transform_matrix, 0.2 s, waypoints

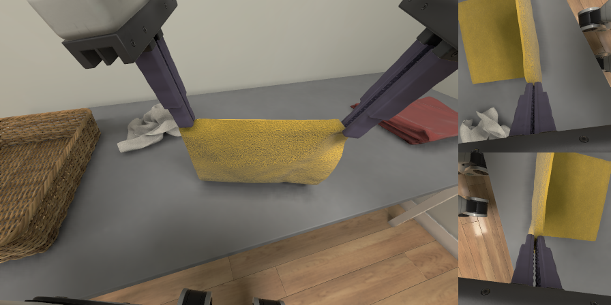R 366 -158 1022, 18 14 -97, 98 1 19, 4. L 365 100 1021, 19 -14 -97, -98 -1 -19, 2. Base. Head 6 46. Camera 150 8 1170, 69 7 -72, 10 -100 0
right matrix: -0.032 0.982 0.184 0.366 0.990 0.005 0.143 -0.158 0.140 0.187 -0.972 1.022; gripper: 0.004
left matrix: -0.021 -0.982 0.189 0.365 -0.990 -0.006 -0.138 0.100 0.136 -0.190 -0.972 1.021; gripper: 0.002
base: 0.000 0.000 0.000
head: 0.099 0.799

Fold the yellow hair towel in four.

right matrix: -0.027 0.989 0.147 0.389 0.990 0.006 0.139 -0.158 0.137 0.149 -0.979 1.017; gripper: 0.007
left matrix: -0.014 -0.989 0.144 0.388 -0.991 -0.006 -0.134 0.101 0.133 -0.145 -0.980 1.017; gripper: 0.000
